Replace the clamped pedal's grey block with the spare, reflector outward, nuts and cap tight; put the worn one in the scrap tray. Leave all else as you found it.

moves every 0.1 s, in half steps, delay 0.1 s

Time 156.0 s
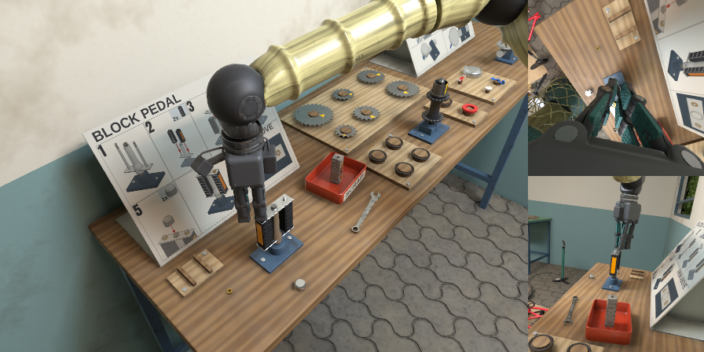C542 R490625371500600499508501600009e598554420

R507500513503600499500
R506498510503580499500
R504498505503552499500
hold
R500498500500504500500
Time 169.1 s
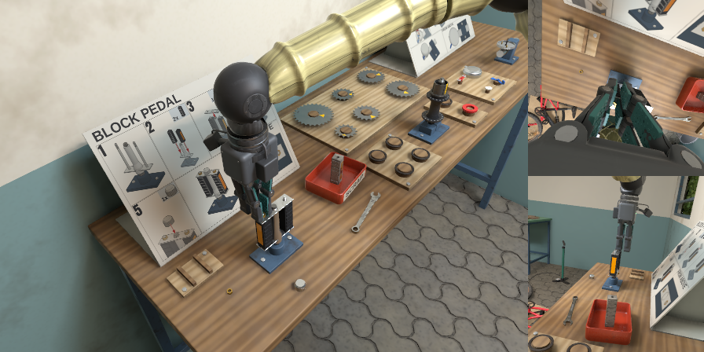C542 R491626374500600500572500570009e601547417

hold
R500500500500498500510
R497498498500482500506
R496494495500458500500
R496494491500428500500
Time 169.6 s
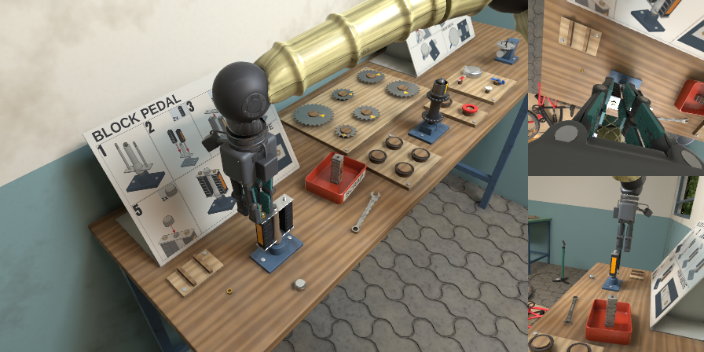C542 R491625373500600500565500576016e601548418

R494496485500404500500
R494498483500394500500
R496498482500392500500
R503498483500390500500
R506500485500390500500
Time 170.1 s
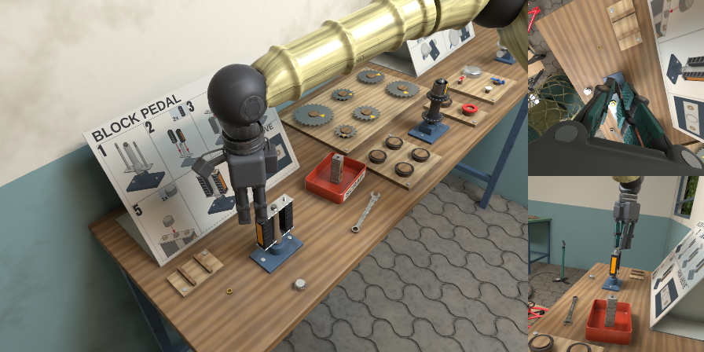C542 R490624370500600500491500600016e598555421

R508500486500392500500
R511500485498390499500e496536519
R513500489499390497500e498538520
R515500494500390500500
R516498495500392500500
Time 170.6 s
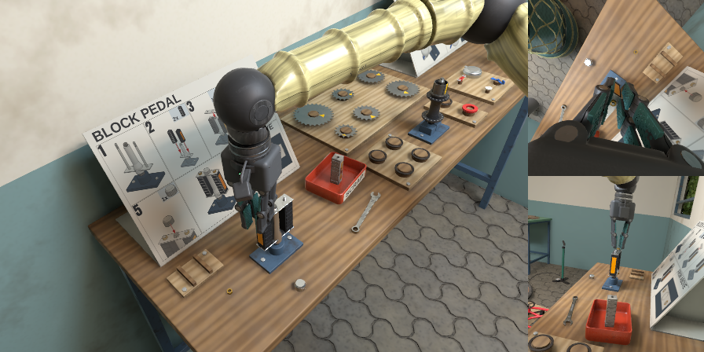C542 R493624367500600500406500534016e597564426

R517498498498392499500
R515502502500394500500
R513504505500404500500
R511506504501420498500
R508506502501446498500
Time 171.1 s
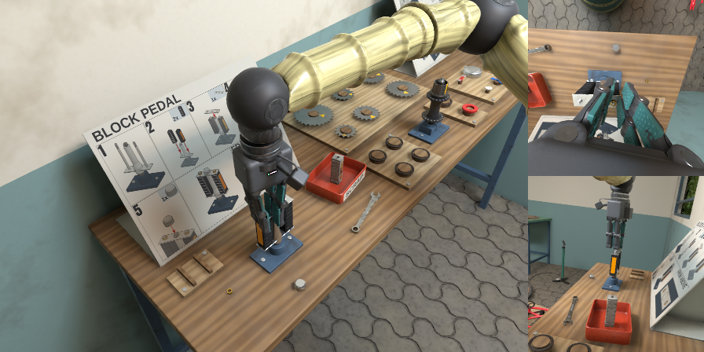C542 R497625367500600500417500444016e599571431

R503504499500474500500
hold
hold
R497500498500526500491
R493500496500554500500e492492493
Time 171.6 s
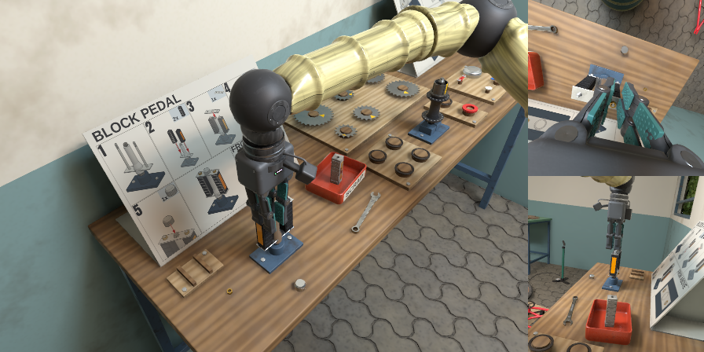C542 R497625368500600500427500432016e599573432

R488500493500578500500
R486500492500596500500
R484500496500606500500
R485500498500608500496
R485500503502608501500
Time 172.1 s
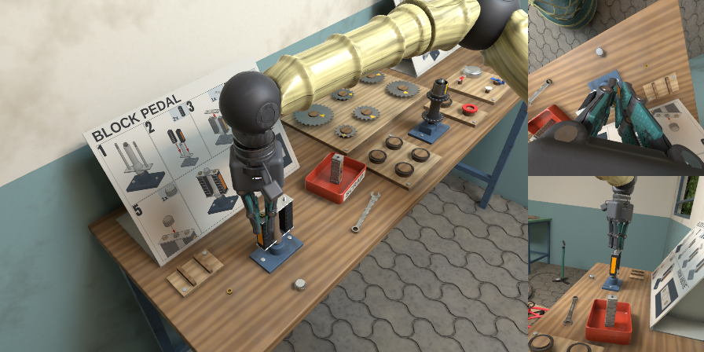C542 R494626366500600500400500507009e597568429

R485500506502610501500
R486500508502610501500
R490500510502610501500
R490500513502610501500e505474487
R495502513502610501500
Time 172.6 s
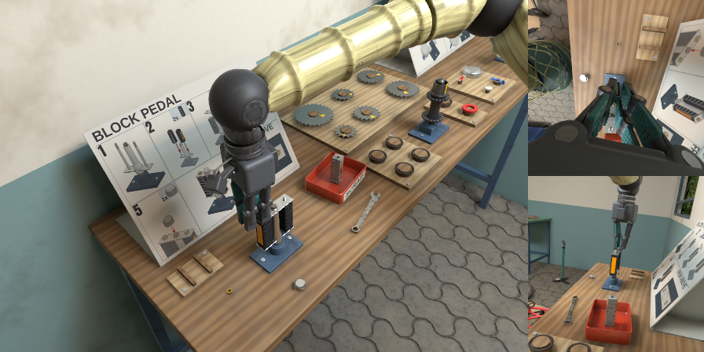C542 R490626369500600499454501589009e597560424

R498502515502608501500
R501502514503608499500
R504502514503608499500
R507502513503594499500
R507502508502574501500
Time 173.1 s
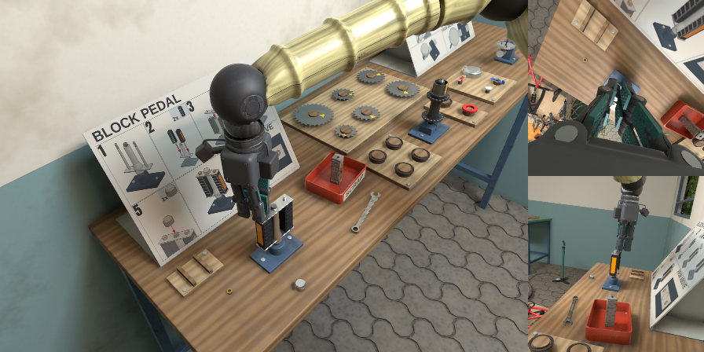C542 R490626373500600499550501587009e599552420

R504502505503546499500
hold
R500502500501504498500
hold
R500500500500500500510
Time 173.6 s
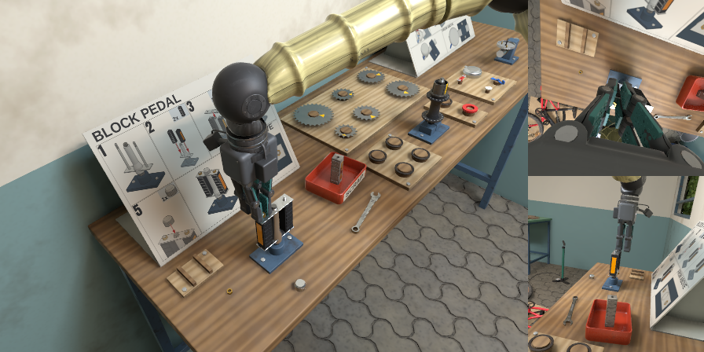C542 R491626374500600500572500569009e601548417

R497498498500482500506
R494494494500456500500
R494494490500428500500
R494494485499406502500
R495498484500394500500
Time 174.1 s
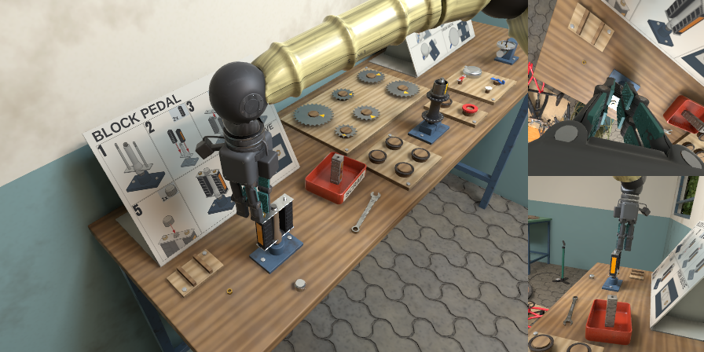C542 R490625372500600500541500591016e599550419

R498500483500390500500
R503500483500390500500
R506498485498390499500e493540521
R508500486498390499500
R510502487500390500500
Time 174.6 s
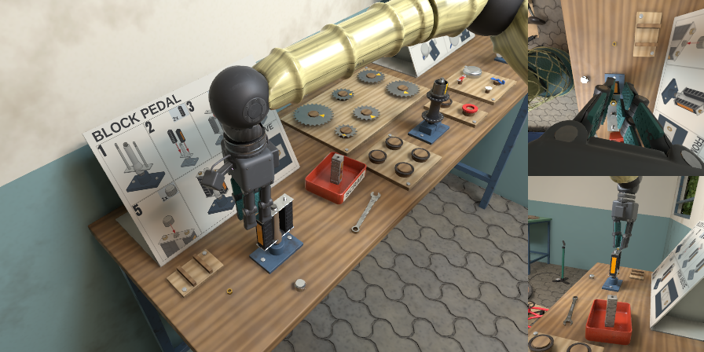C542 R491624368500600500443500582016e597559423

R513498489500392500500
R516498493500392500500
R516500495498390499500
R517502498498390499500
R515500502500394500500
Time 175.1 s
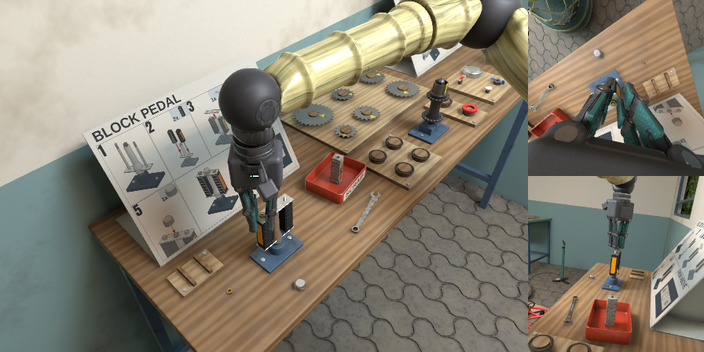C542 R494625366500600500400500495016e597567428

R514502503500404500500
R511506504501422498500e501530514
R507506504501446498500e499526511
R502504501500474500500e500510504
R500500500
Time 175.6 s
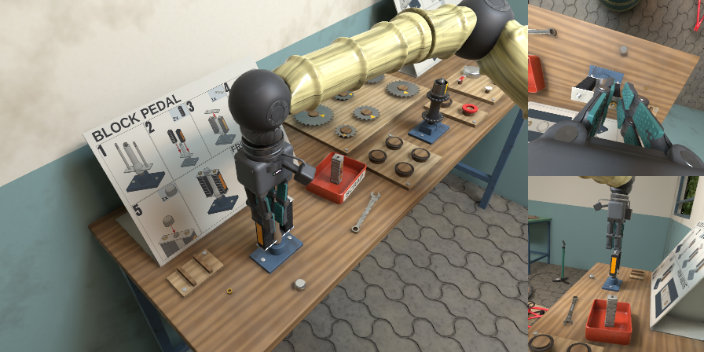C542 R497625368500600500428500431016e598575432

hold
hold
R497500496500526500491
R492500493500552500500
R490500494501578498500
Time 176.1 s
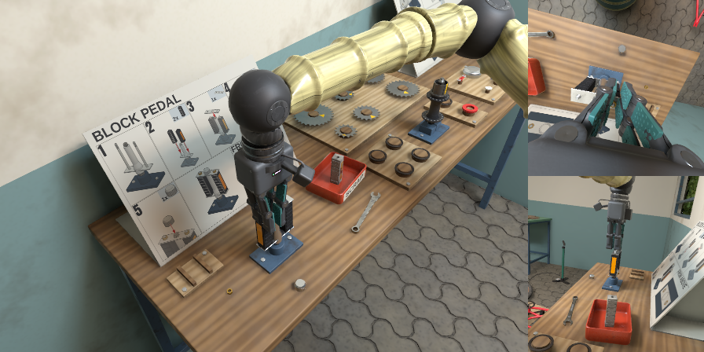C542 R497626368499600500423500436010e598574432

R485500494500596500500
R484500496500606500496
R484500500500608500500
R485500503502608501500
R485500506502608501500
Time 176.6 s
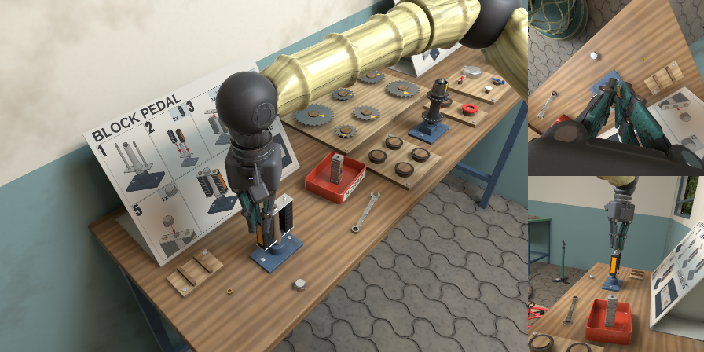C542 R493626367501600499404501527009e597567428

R486502508502610501500
R490502510502610501500e502476488
R490502513502610501500
R495502513502608501500
R498502515502608501500
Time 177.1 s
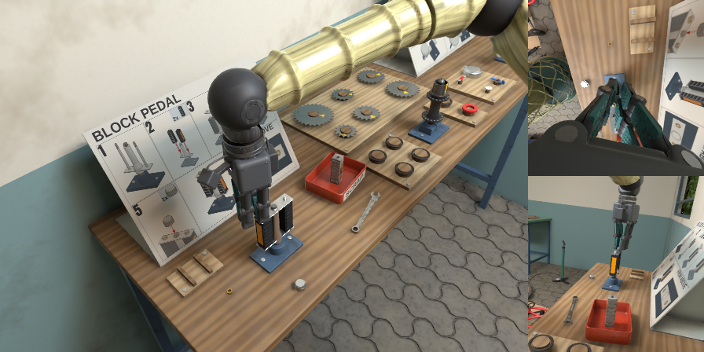C542 R490626370500600499473501596009e597560424

R501502514503610499500
R506502515503610499500
R507502513503596499500
R507502508503574499500
R504502505503544499500
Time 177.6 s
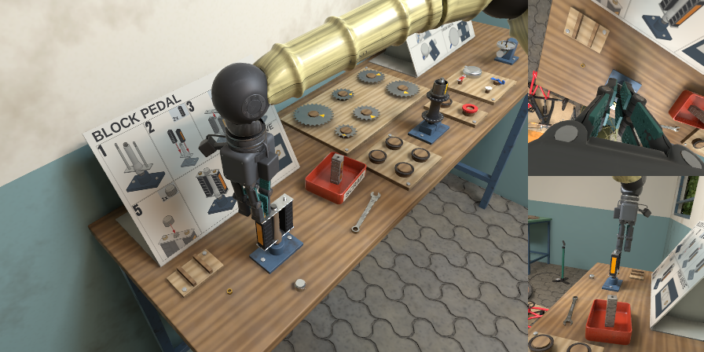C542 R491626373500600499562501579009e600551419

R502502501503518499500
R500502500500504500500
hold
R500502500500498500510
R497498496500480500507
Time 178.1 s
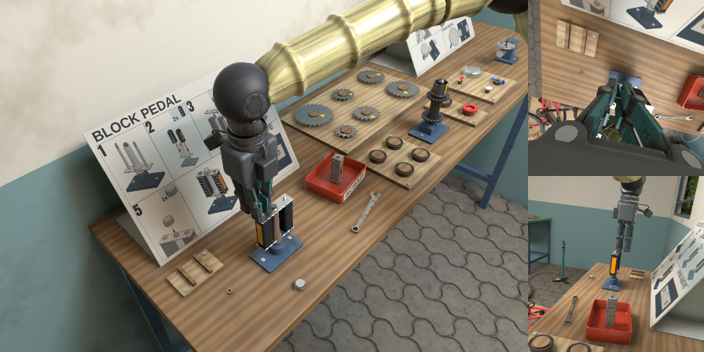C542 R491626374500600500572500569009e601548418

R496496495500456500500
R493494492500428500500
R493494487500406500500
R496498482500394500500
R498498483500390500500
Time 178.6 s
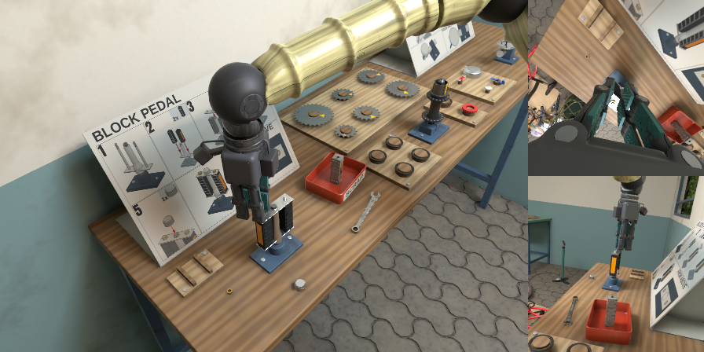C542 R490625372500600500521500598017e599553420

R503500483500390500500e489540519
R504500484498390499500
R508500486498392499500
R510498487500390500500
R514498487500390500500
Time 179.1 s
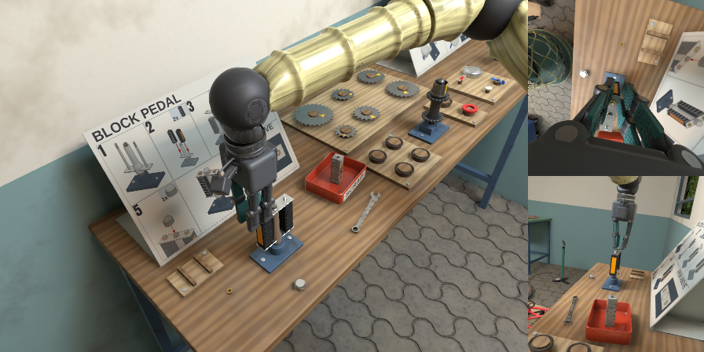C542 R491625368500600500428500569017e596562425

R516500493498392499500
R516500495498390499500
R516502500498392499500
R515500502500394500500
R514502503500402500500e504534518
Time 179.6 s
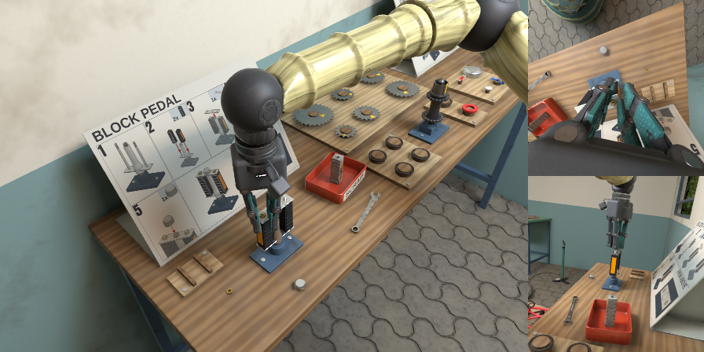C542 R495625367500600500403500476017e597569429

R511506504500420500500
R507508504500446500500
R502504501500476500500
R501502498501494498500
hold
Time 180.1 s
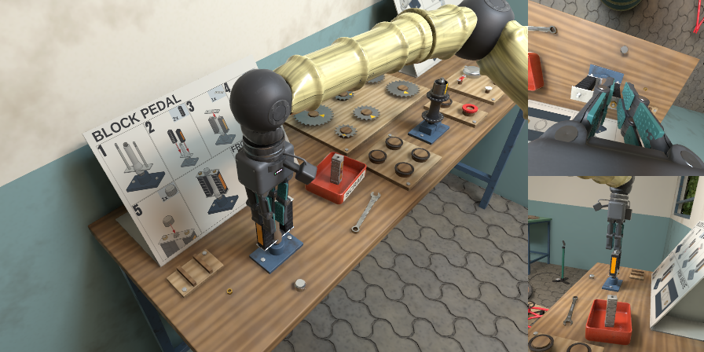C542 R497626368500600500428500431017e599575433

hold
R497500498500524500492
R491502495500552500492
R488502493500580500495
R488500493500596500500
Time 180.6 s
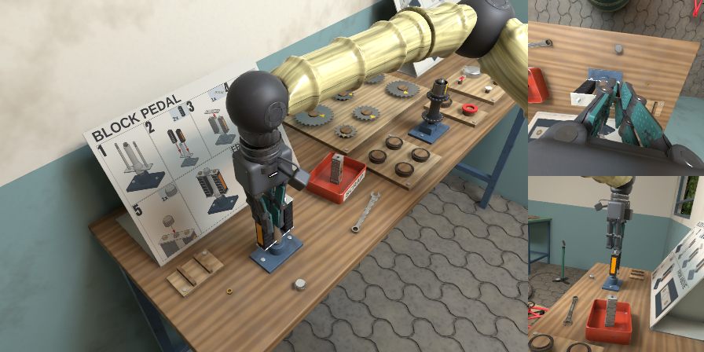C542 R496626367500600500413500451010e598573431

R484500496500604500500
R485502498500608500496
R485502503501610503500
R485502506502610501500
R486502508502610501500e499476486
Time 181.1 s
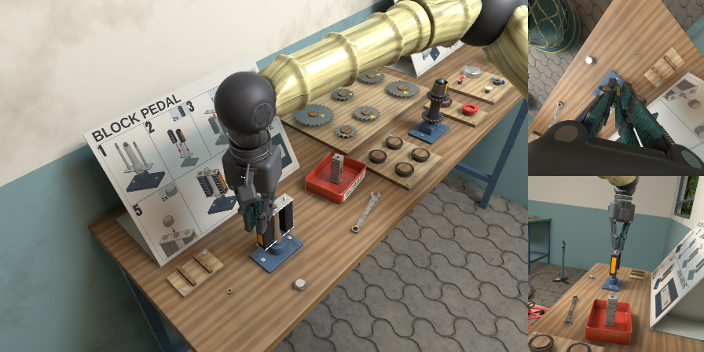C542 R492626367500600500411500546009e596566427

R490502510502610501500
R492502514502610501500
R495502513502610501500
R498502515502610501500
R503502515502608501500
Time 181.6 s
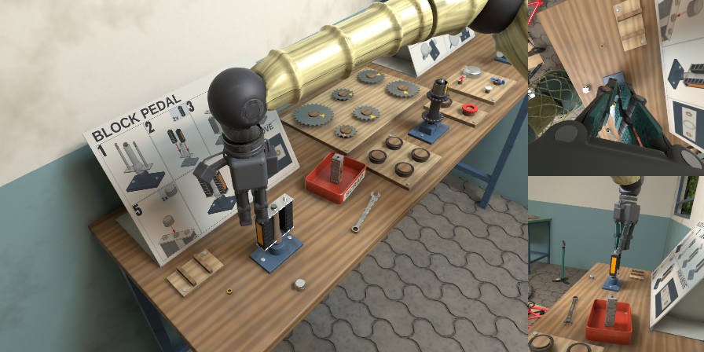C542 R490626370500600500493500600009e597558423

R506502515502608501500
R507502513503596499500
R507502508501576498500
R504502505501544498500
R502502501503518499500
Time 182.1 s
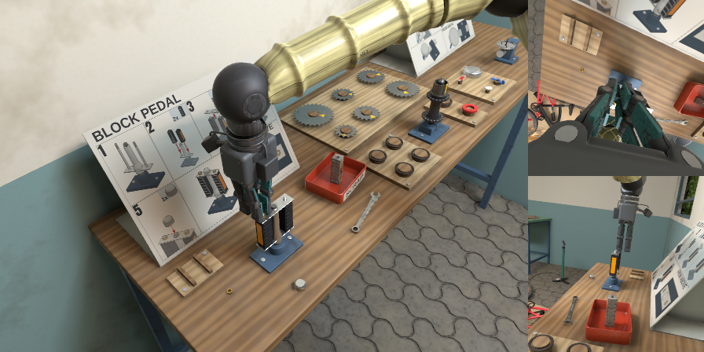C542 R491626374500600499570501572009e601550419

hold
hold
R497498496500474500510
R495496493500444500507
R494494490500418500500
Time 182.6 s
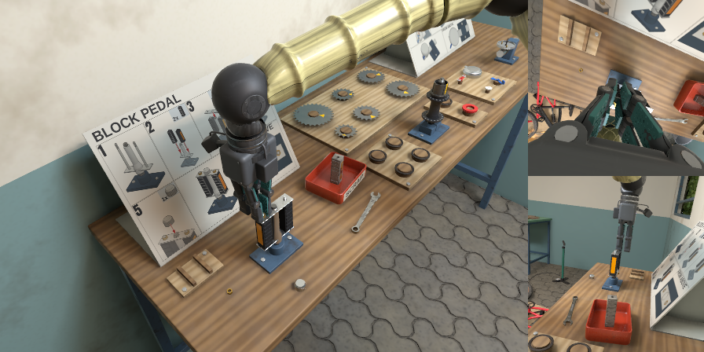C542 R491626373500600500563500577014e600549418

R494496485500400500500
R496498482498392499500e487540520
R498498483498390499500
R502498485497392501500
R507498483500390500500
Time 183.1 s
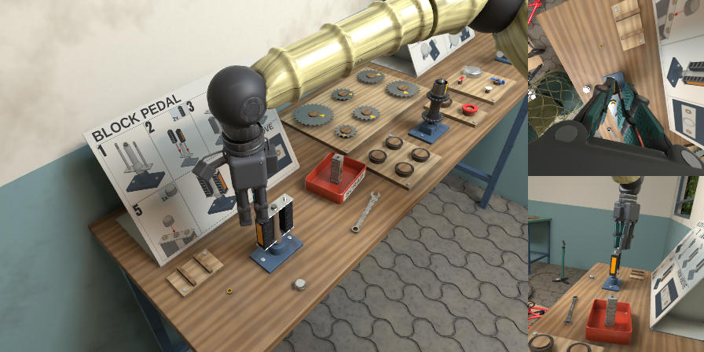C542 R490625370500600500475500597017e597558423

R511500485500390500500
R511500488498390499500
R512500491498390499500
R515500494500390500500
R516500495500392500500e503534520
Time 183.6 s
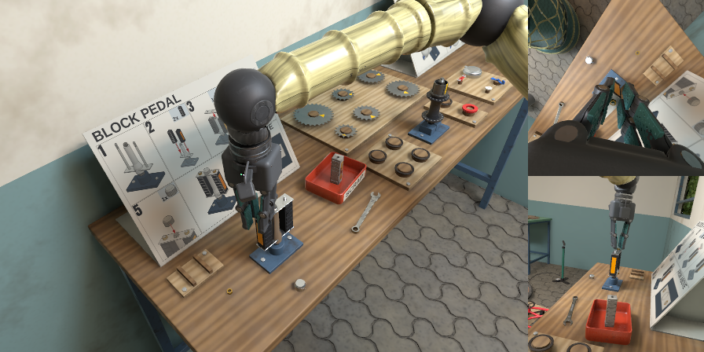C542 R492625367500600500408500538017e597565427

R516500500500394500500
R516502504498396499500
R513504505498408499500
R510506503500426500500
R506506501500456500500
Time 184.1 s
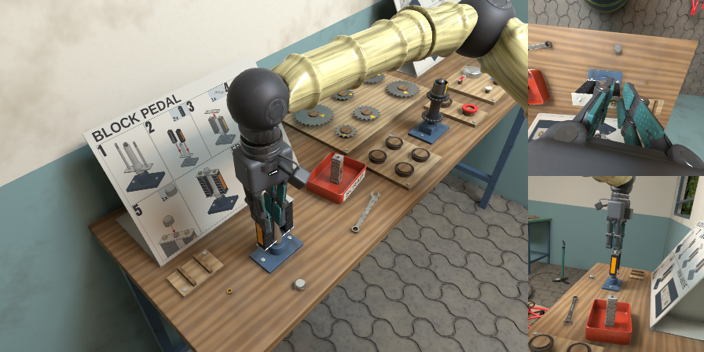C542 R497625367500600500419500441017e598573432

R503502499501482498500
hold
R498502499
hold
R500502500500502500492
R497502498500520500500
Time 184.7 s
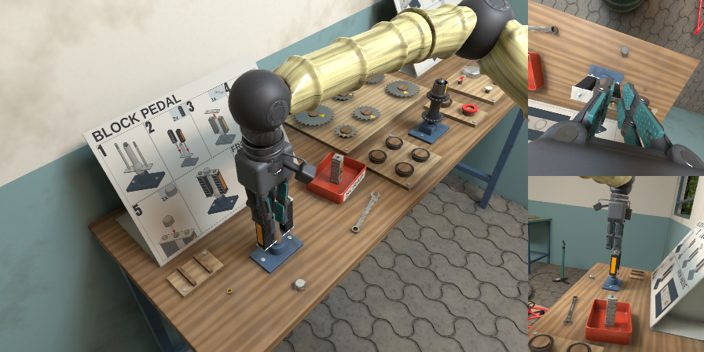C542 R497626368500600500428500430016e598575432

R494502494500544500500
R490502494500570500500
R487502495500590500500e493482487
R486502497500604500500e493482487
R485502498500608500494
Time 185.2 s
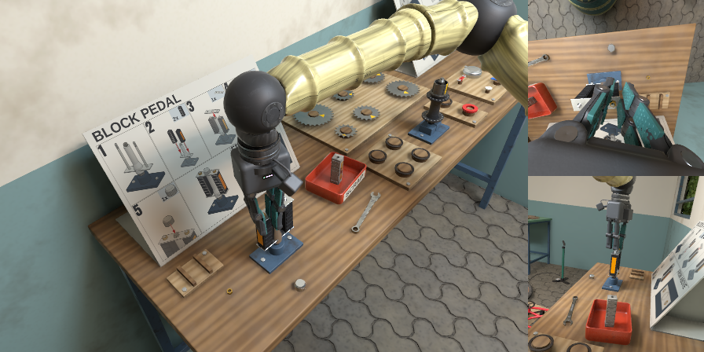C542 R495626367500600500404500471013e597571430

R484502500502610501500
R485502506502610501500
R486502508502610501500
R490502510500610500490
R490502513502610501500
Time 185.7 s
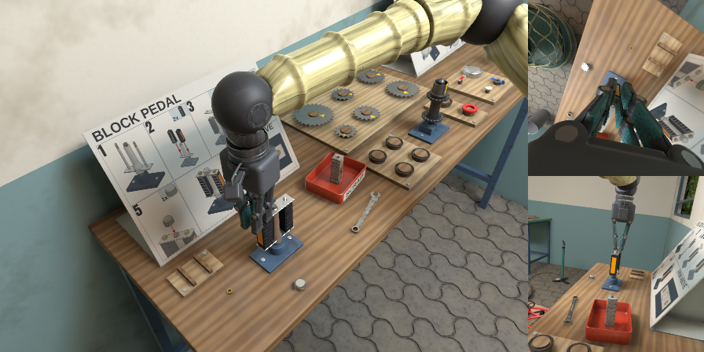C542 R491626367500600500425500566011e596564425

R495502513502610501500
R498502515502610501500
R501502514502608501500e511472488
R506504515503608499500e511472488
R507504513503600499500
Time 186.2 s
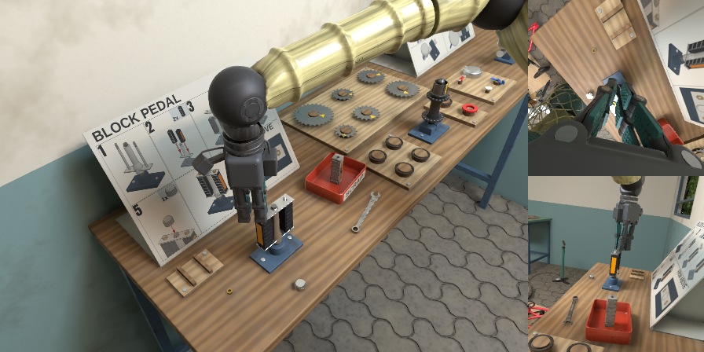C542 R490626371500600500517500599010e598556422

R509502509500582500500
R506502506500556500500
R503502502501526498500
hold
hold
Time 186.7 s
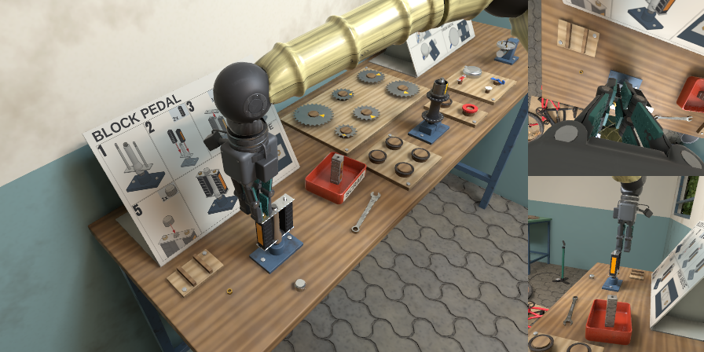C542 R491626374500600499572500569010e601550419

R503502502502518501500
R505502503502538501500
R507502504500548500500
R507502504500548500500
R506502501500532500500
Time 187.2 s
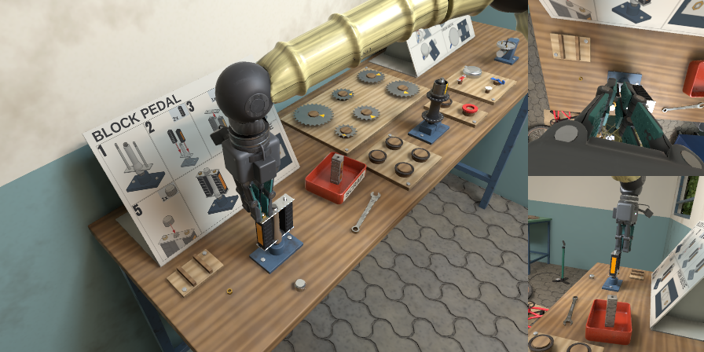C542 R492626374500600500586500550010e602547418

R503502499501512498500
hold
hold
R498498499500476500510
R495494497500450500506
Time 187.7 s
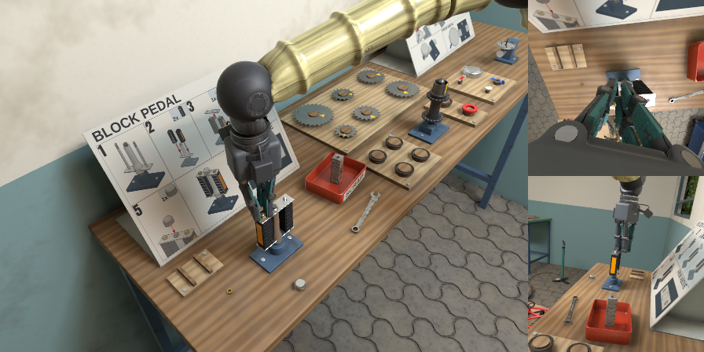C542 R492626375500600500593500537010e602546417

R491494492500422500500
R489496487500400500500
R490498485500390500500
R493498484500388500500
R497500485498390499500
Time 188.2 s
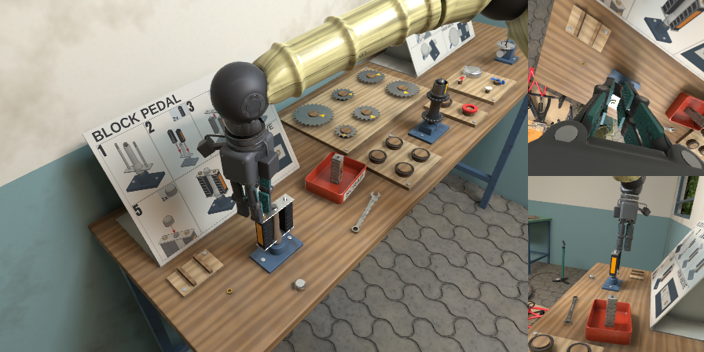C542 R490625372500600500544500590017e599552420

R500502484498390499500
R503500483500390500500e492538518
R505500482500390500500
R509500484498390499500
R511500488498392499500
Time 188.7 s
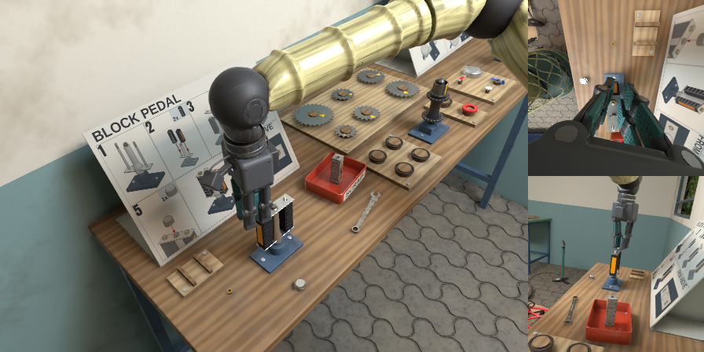C542 R490625368500600501446500584017e596562425

R514500492500392500500
R516498493500390500500
R516500495498390499500
R516500500498392499500
R516502504498394499500e505534519
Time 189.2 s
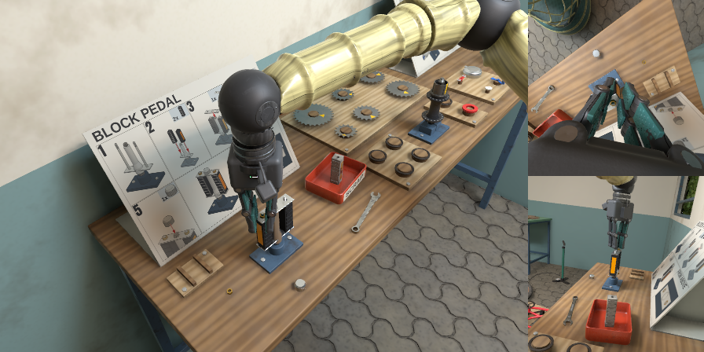C542 R494625366500600500400500508017e597569429

R515502506500396500500e505534519
R510506506500412500500e504528514
R509506505500434500500e504518509
R505506503501464498500e502512505
hold
